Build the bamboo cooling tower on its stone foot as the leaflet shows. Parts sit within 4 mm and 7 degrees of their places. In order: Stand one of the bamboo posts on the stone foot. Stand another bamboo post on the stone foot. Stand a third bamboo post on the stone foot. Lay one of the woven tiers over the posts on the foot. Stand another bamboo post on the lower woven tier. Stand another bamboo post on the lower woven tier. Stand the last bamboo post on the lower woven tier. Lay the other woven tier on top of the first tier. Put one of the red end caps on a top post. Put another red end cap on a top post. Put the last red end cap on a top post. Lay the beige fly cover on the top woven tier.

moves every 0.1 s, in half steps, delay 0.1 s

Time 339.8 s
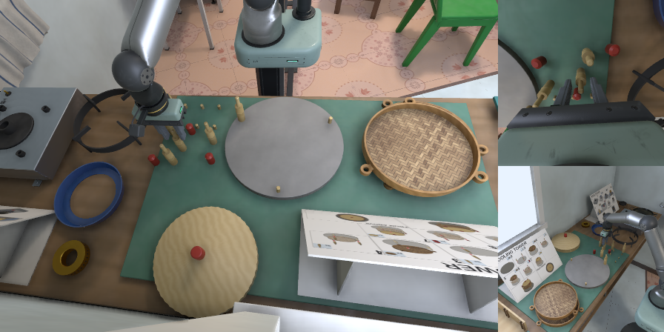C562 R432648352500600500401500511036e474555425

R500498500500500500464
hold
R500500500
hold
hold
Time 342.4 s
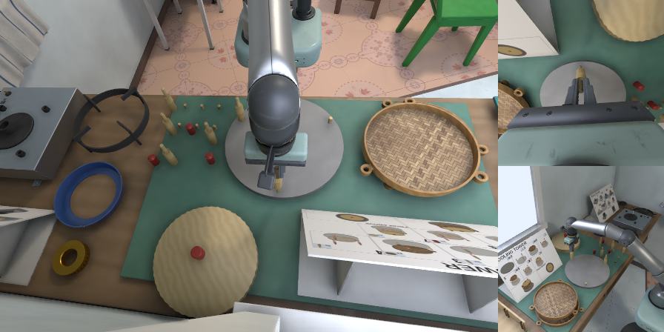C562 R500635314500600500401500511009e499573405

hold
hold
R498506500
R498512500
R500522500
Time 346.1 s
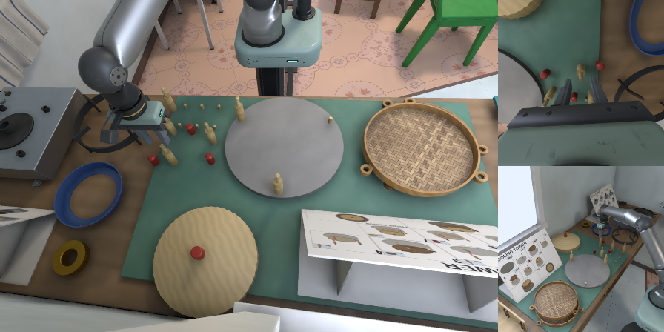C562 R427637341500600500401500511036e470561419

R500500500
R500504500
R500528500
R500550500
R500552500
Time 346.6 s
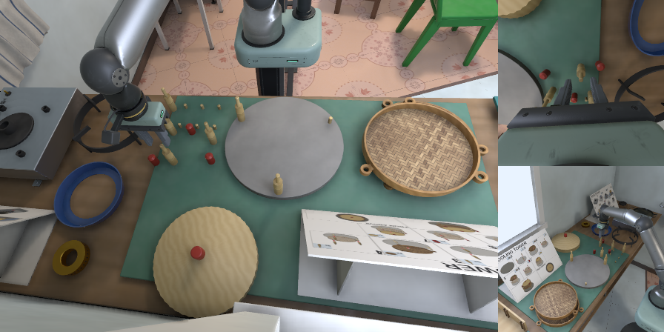C562 R427639342500600500401500511036e470562419

R500542500
R500524500
hold
hold
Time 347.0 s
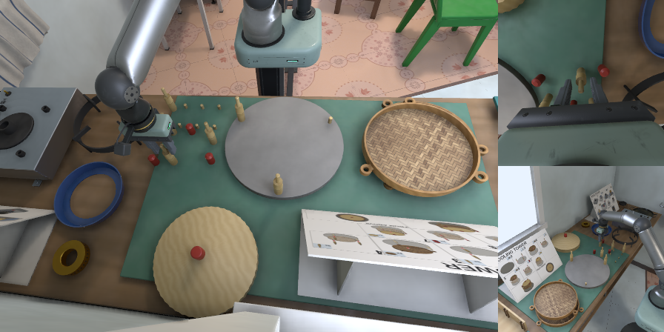C562 R427648341500600500401500511036e469564417

R500498500500500500464
hold
hold
hold
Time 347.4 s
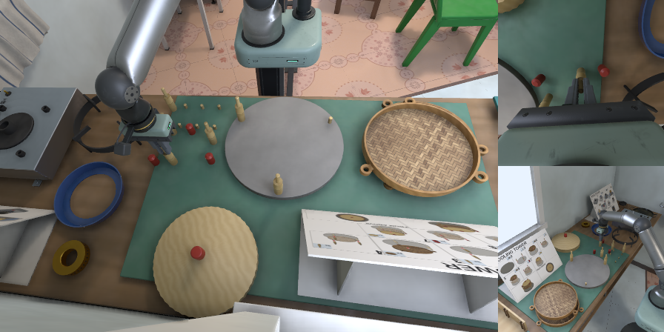C562 R427648342500600500401500511009e469564417

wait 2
R500478500
R504454500
R524434504
R548428509
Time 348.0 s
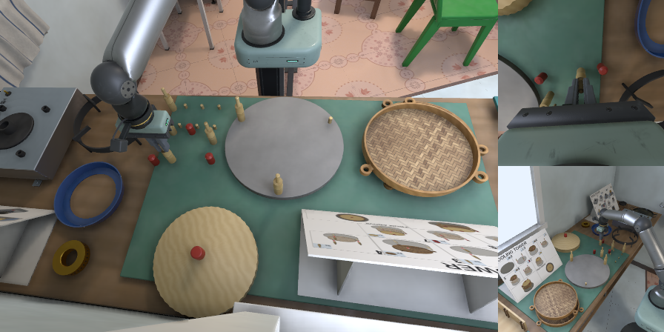C562 R427643341500600500401500511009e470562418

R574438515
R592456520
R602470520
R602478520
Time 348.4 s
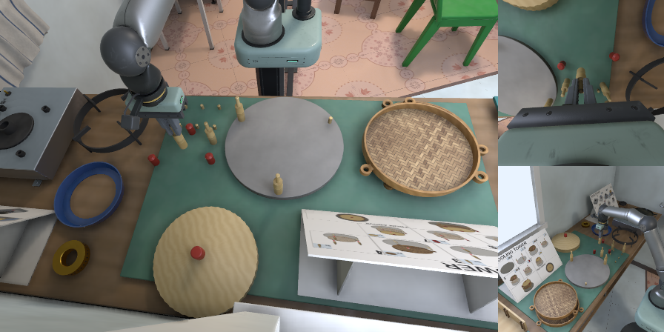C562 R442630345500600500401500511009e478554426

R602484520
R604486522
R606490522
R606492520
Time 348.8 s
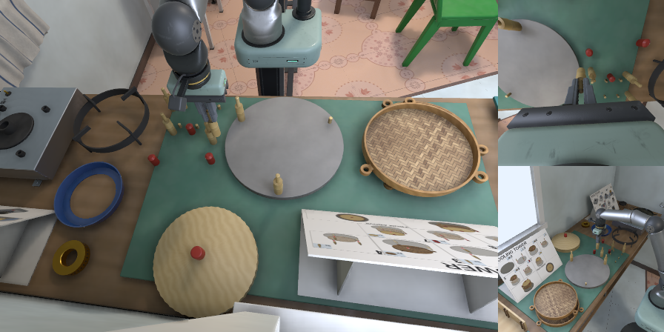C562 R465626349500600500401500511009e487547435

R604494520
R602494520
R604496520
R606498520
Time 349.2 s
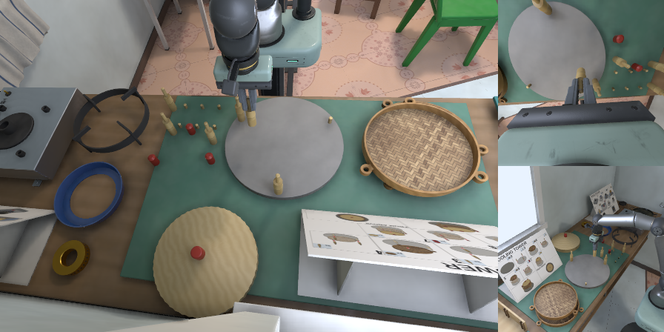C562 R488624354500600500401500511009e494543442

R606500522
R606504522
R604510520
R602514520
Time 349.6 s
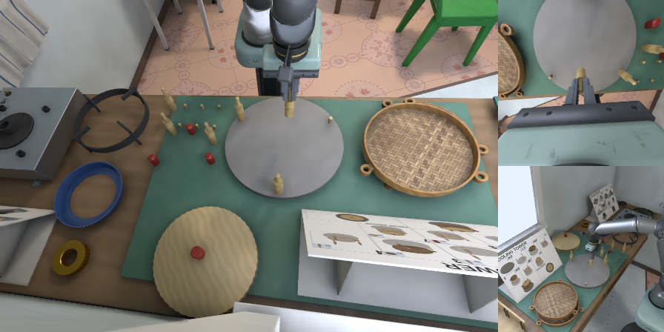C562 R512625359500600500401500511009e500542445

R598526520
R590536518
R562542511
R532538507
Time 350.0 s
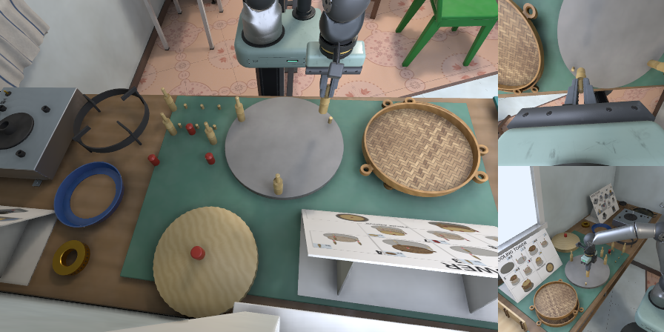C562 R534630363500600500401500511009e506543444

R512522502
R502508500
hold
hold
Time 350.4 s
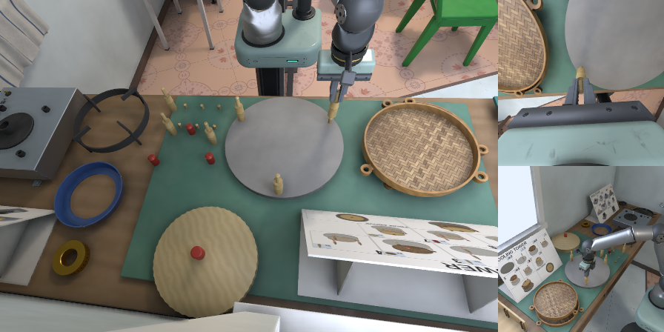C562 R538636364500600500401500511009e508544443

R500506500
R500512500
R500522500
R500530500
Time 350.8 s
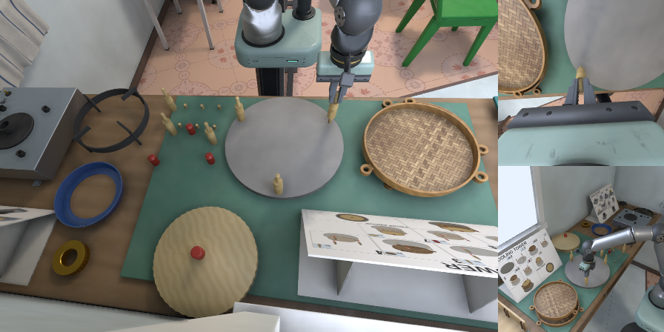C562 R538637364500600500401500511009e508544442

R500532500
R500528500
R500516500
hold
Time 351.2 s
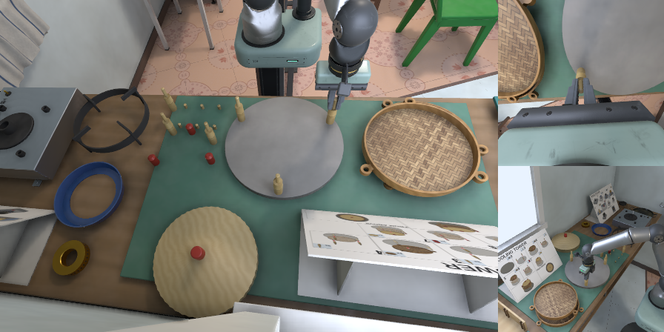C562 R538643364500600500401500511009e508545440

hold
R500502498500500500527
hold
hold
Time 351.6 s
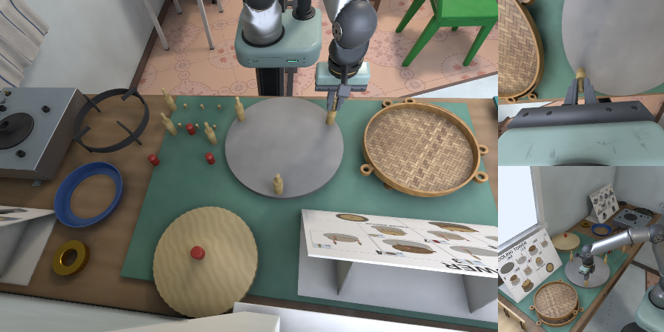C562 R538644364500600500401500511026e509546440

hold
R500488500
R500470500
R504446498
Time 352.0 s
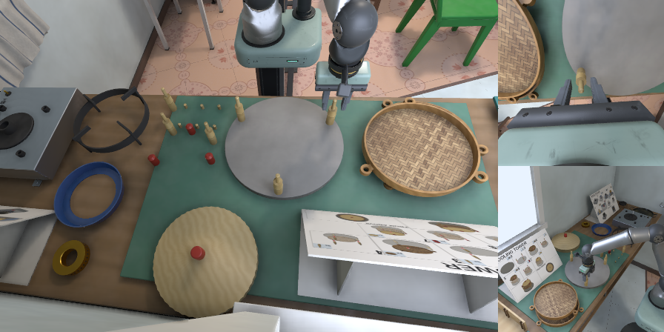C562 R538642364500600500401500511036e508545440

R510428490500504500500
R528438477500508500500
R551470459500514500500
R563508447502518500500
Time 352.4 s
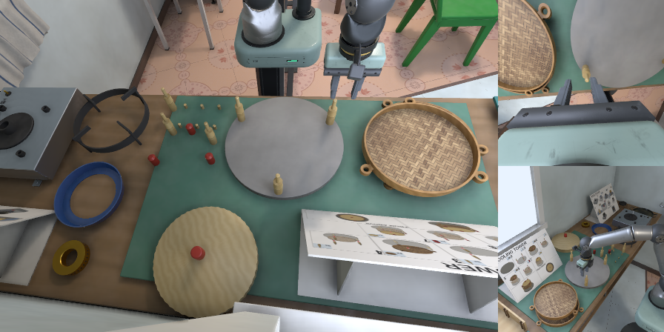C562 R543629360500600500401500516036e509545442

R561538447500518500500
R551558457500516500500
R539570469500512500500
R522568480
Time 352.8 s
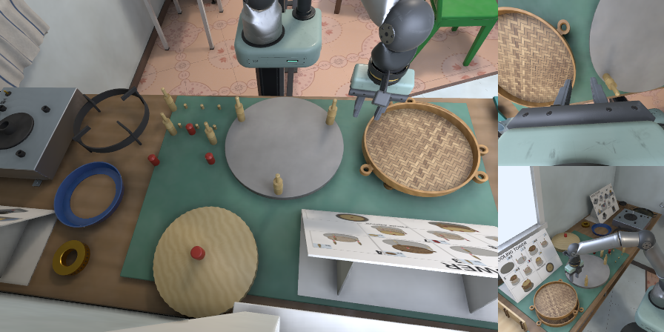C562 R555638350500600501404500528036e517554429

R510552492498502500500
R502532498
hold
R500502500
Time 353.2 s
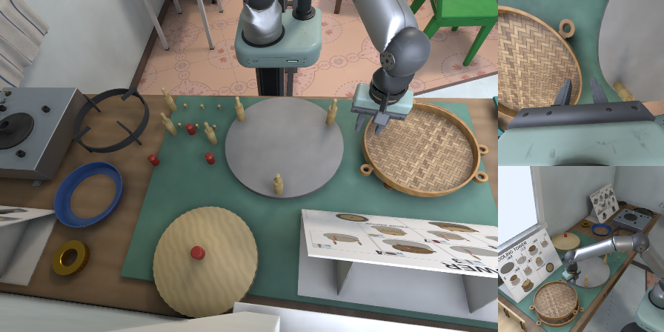C562 R557648348500600500405500530036e520558424

hold
hold
R500520500
R500538500
R500538500
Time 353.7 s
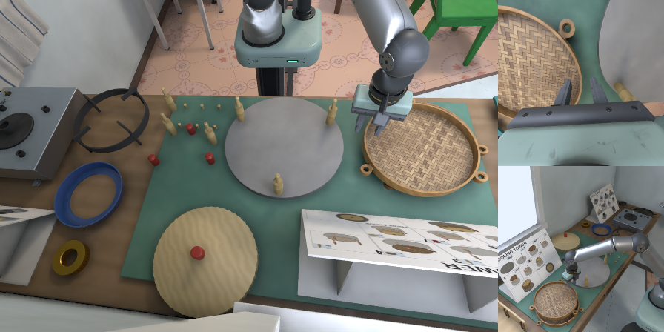C562 R557650348500600500405500530036e521559424

R500526500
R500516500
R500506500
hold
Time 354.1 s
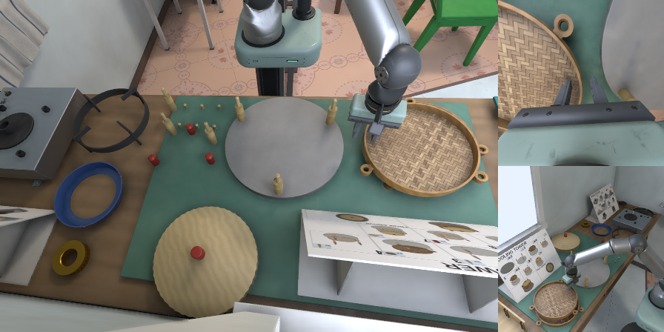C562 R557656348500600500405500530036e521560422

R500498500500500500464
R500500500
hold
hold
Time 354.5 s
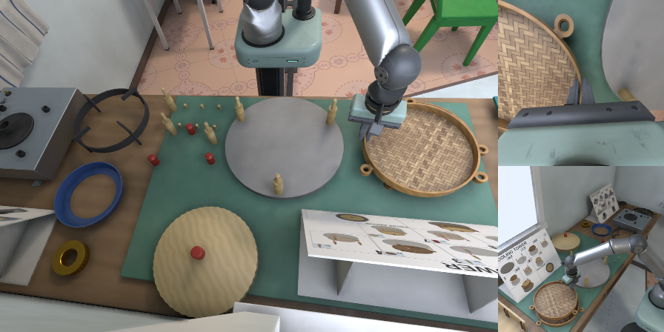C562 R557656348500600500405500530004e521560422

hold
hold
R500480500
R498456500
R490430498500496498500
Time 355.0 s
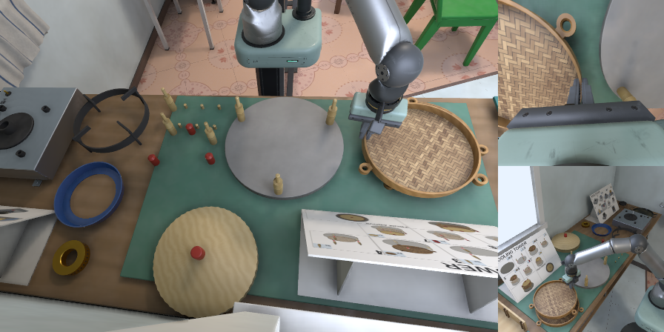C562 R557653348499600500405499530003e521560423

R478412492500492498500
R458414489500484498500
R442428485500478500500
R430442483500474500500
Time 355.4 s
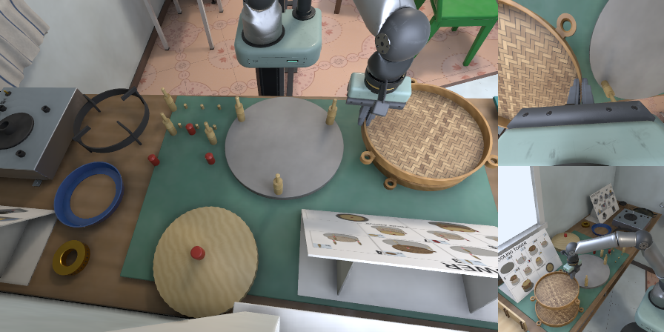C562 R550636346500600500402500520003e517555426

R424452481500470500500
R420460478500468498500
R418468478500468498500
R416476480498468500500
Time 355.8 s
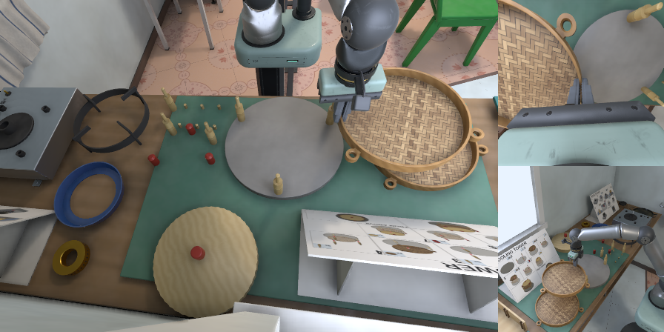C562 R533626342500600500400500497003e508553427

R416478480498468500500
R416480478500468500500
R414484476500468500500
R414488478500466498500
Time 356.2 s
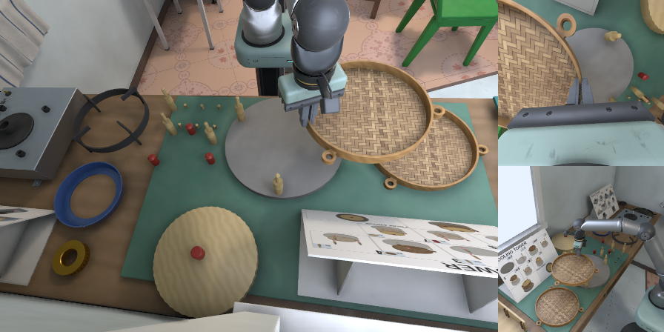C562 R514621337500600500404500471003e500552426

R414490480500466498500
R414494478500468500500
R416502478500468500500
R418516478500468500500
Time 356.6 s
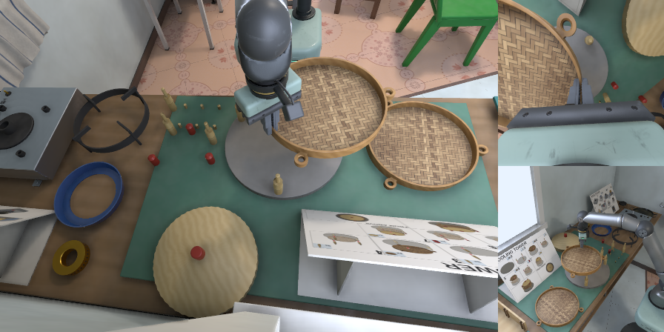C562 R495619332500600500415500448003e492554423

R426530483500470500500
R450538489500480498500
R476536494500492498500
R494522498500498500500
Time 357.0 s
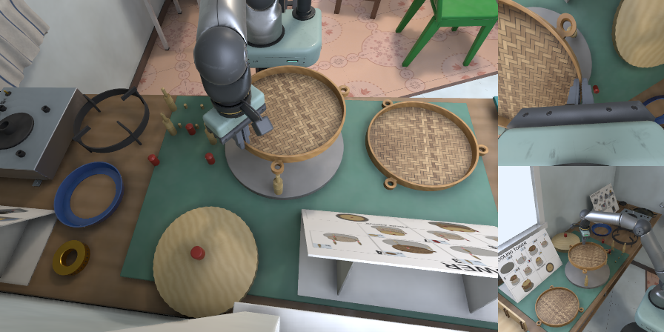C562 R481626329500600500426500433003e485558419

hold
hold
hold
R500502502502496498500
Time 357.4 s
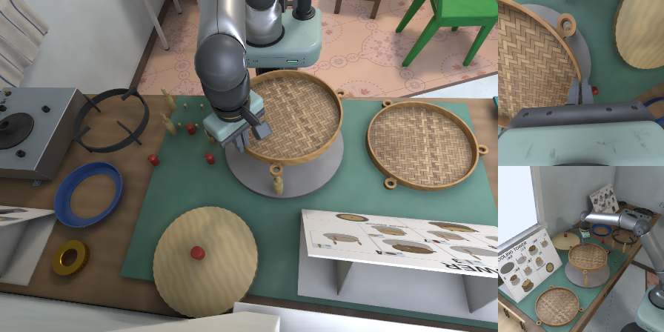C562 R481628329500600499426499432003e485558419

R500506502504492498500
R500518500
R500530500
R500534502500500498500
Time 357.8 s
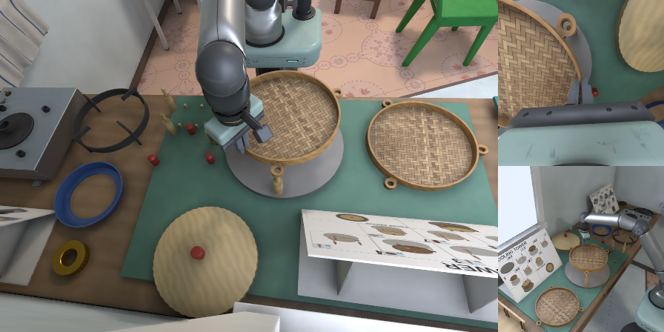C562 R481631329500600501429501430003e484559418

R500532500
R500530500
R502532502
R500528500
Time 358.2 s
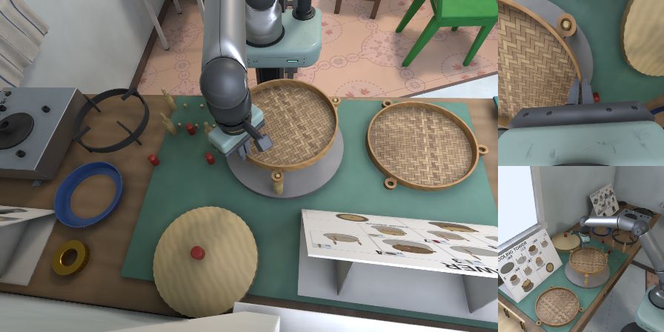C562 R481638329501600501429501430003e484560417

R500526500
R500516500
hold
hold
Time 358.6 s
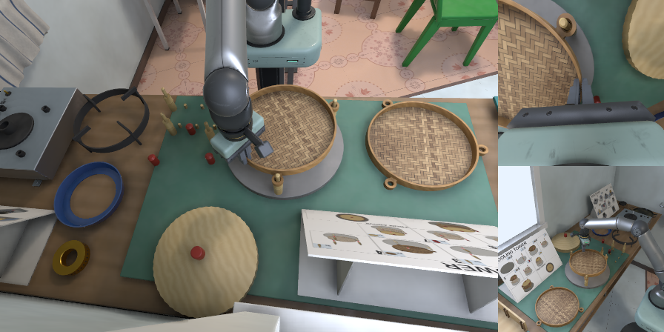C562 R481643329501600501429501430003e484561416

R500502500500500500533
hold
hold
hold
R500484500
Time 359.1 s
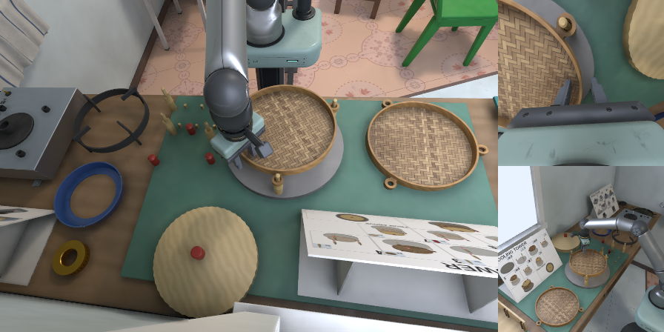C562 R481643329501600501429501430036e484561416

R500462500
R494438508
R482424520500502500500
R463428535500506500500
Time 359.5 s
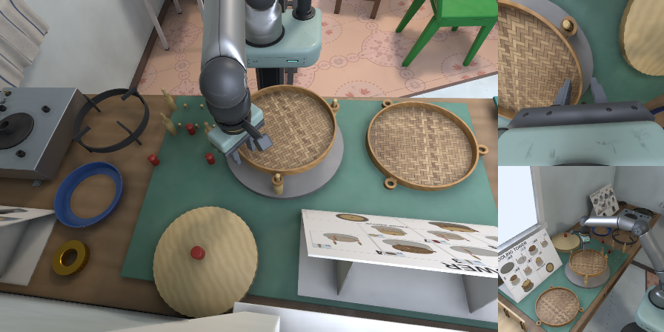C562 R480635329501600501429501430036e484559418

R445450555500510500500
R433472569500512500500
R429488575500512500500
R427496575502512502500
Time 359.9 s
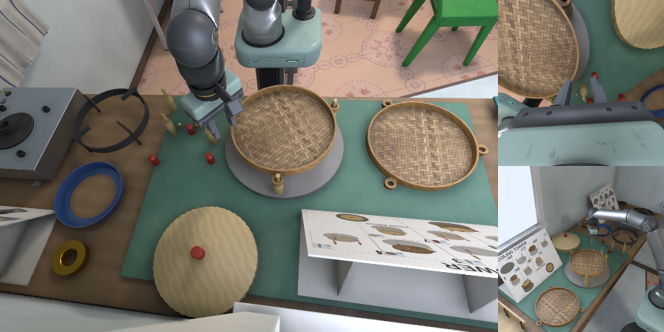C562 R469623341501600500424501435036e481551429

R427502575502512502500
R429506575500512500500
R427508573500512500500
R427508573500512500500
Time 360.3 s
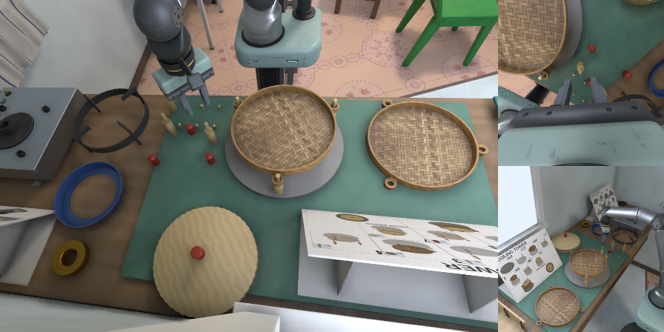C562 R453624357500600500419500442036e479545441

R429512575500512500500
R429514575502512500500
R429518573502512500500
R429524571500512502500
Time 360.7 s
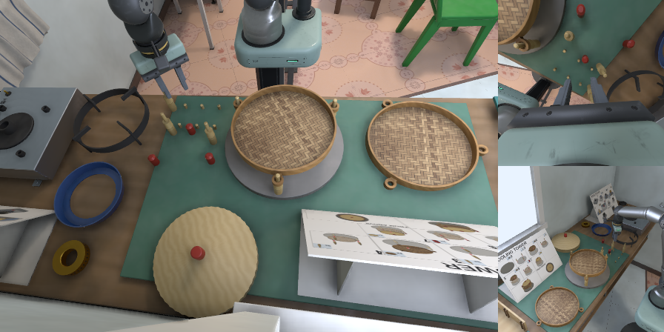C562 R437626374501600500414501450036e477542450

R433532569500510502500
R447536555500508500500
R465536533500506500500
R484528516
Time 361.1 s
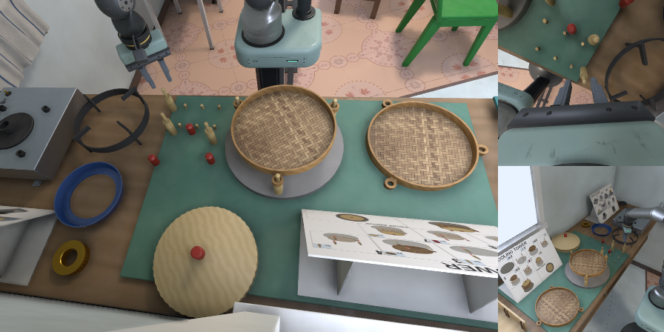C562 R422633388500600500410500457036e474541454

R494514506
hold
hold
hold
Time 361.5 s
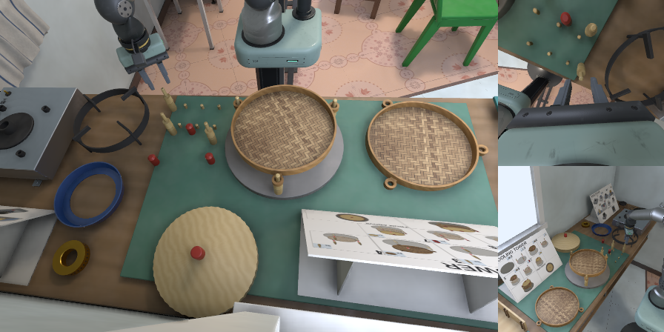C562 R420637391500600500409500458036e473541454

R500526500
R500552500
R500554498
R502540500
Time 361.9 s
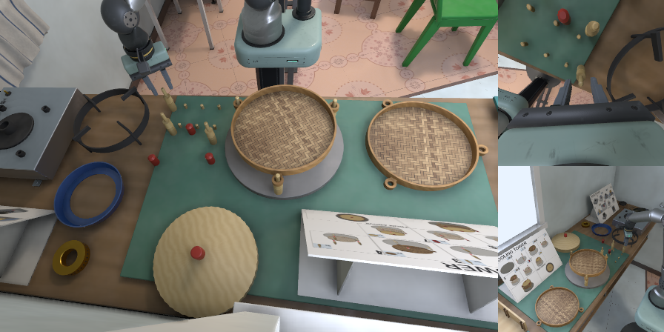C562 R420644390500600500409500458036e472542452

R502522500
R500508500
hold
R500500500500500500464
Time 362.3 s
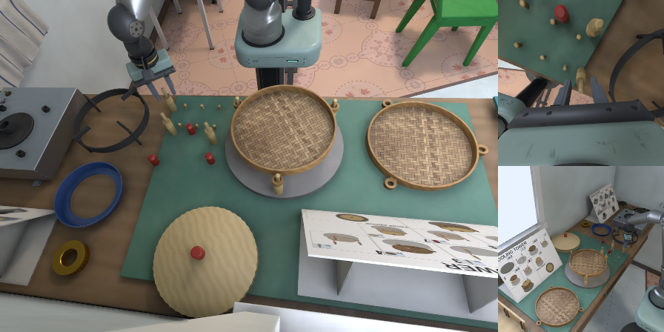C562 R420648390500600500409500458036e470543450

hold
hold
hold
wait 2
R500478500
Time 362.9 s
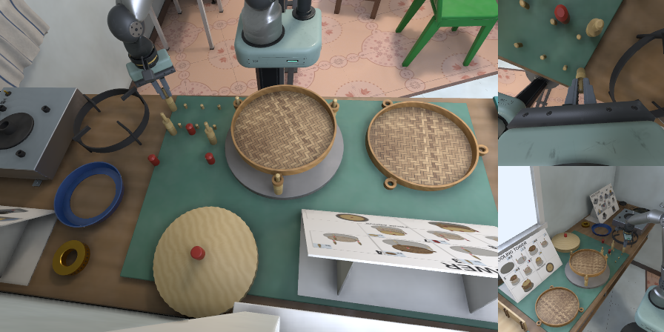C562 R420648390500600500409500458009e470543450

R502456498
R518434494
R534422489
R554424483
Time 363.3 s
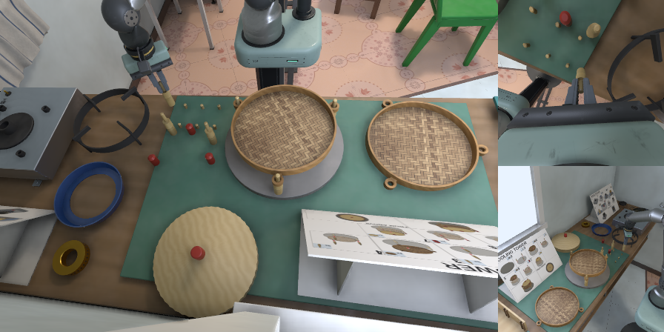C562 R422640390500600500409500458009e473541453

R570436477
R581446474
R585454472
R587462470
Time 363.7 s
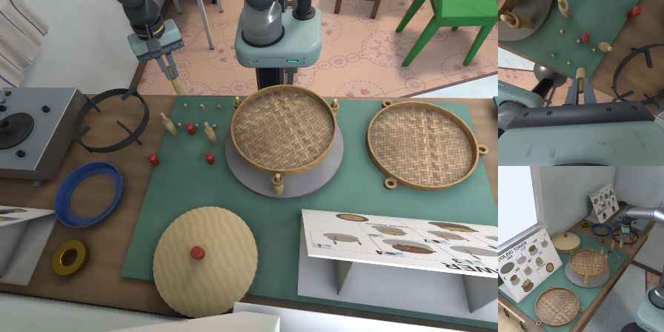C562 R436625385500600500409500458009e481538459

R589464470
R591468470
R593474470
R591484470
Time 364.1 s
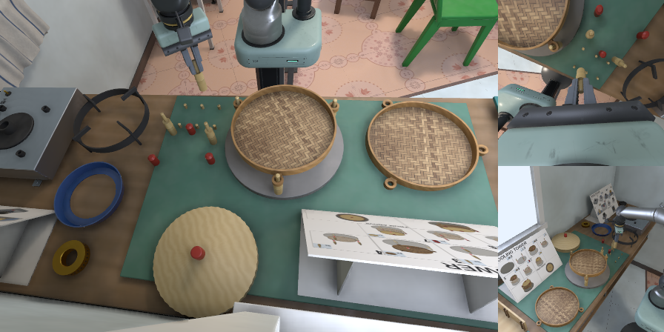C562 R456616378500600500409500458009e486537461

R587494472
R560512481
R534524489
R514518496
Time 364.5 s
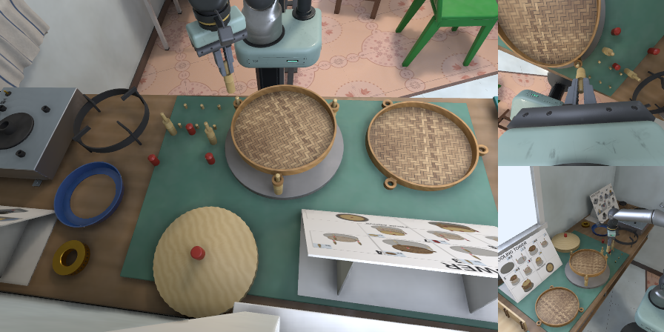C562 R474615373500600500409500458009e489537460

hold
hold
hold
R498506498
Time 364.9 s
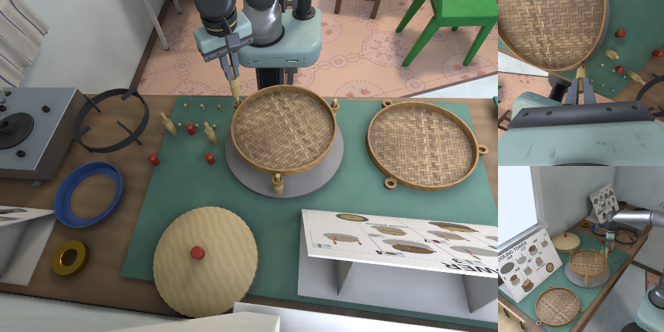C562 R476618372500600500409500458009e489538459

R498514498
R500522500
R500528502
R500532500
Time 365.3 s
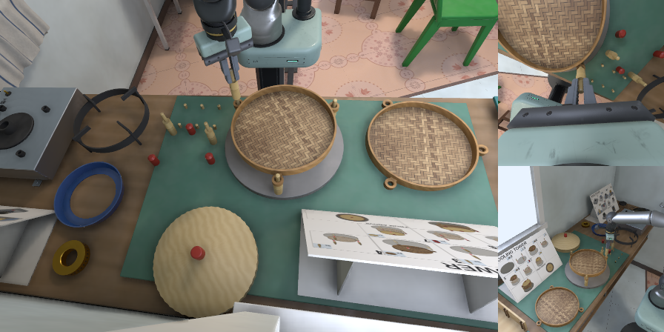C562 R476620372500600500409500458009e488538458

R500530500
R500516500
R500504500
hold
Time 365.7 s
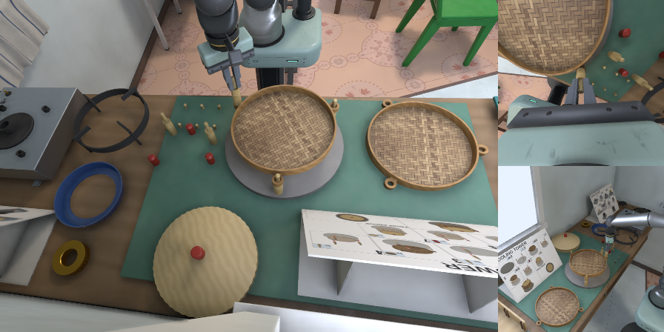C562 R476626372500600500409500458009e488538457

hold
R500500500
hold
hold
hold
R500500500500500500527
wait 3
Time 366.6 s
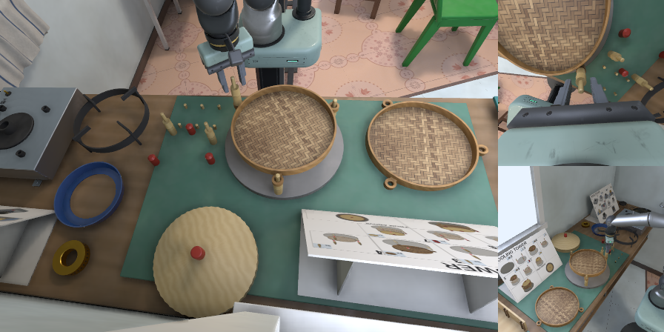C562 R476626372500600500409500458036e488538457

R500492500
R500472500
R492450498
R478430498
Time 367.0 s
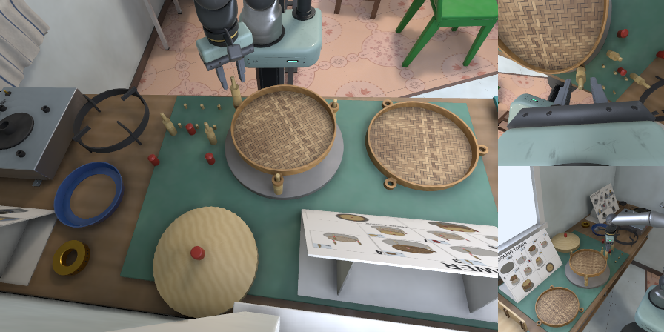C562 R476622372500600500409500458036e488538458

R456432495498500498500
R430460493494500498500
R412492490494500498500
R408516490494500496500
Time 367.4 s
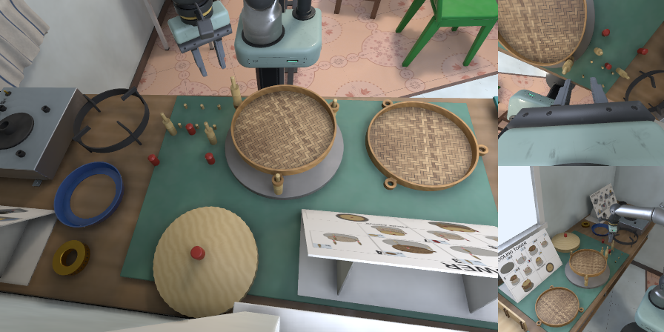C562 R464610371501600497409500458036e487538459

R408532490494500496500
R412540492494500498500
R414546492494500498500
R416550490494500498500
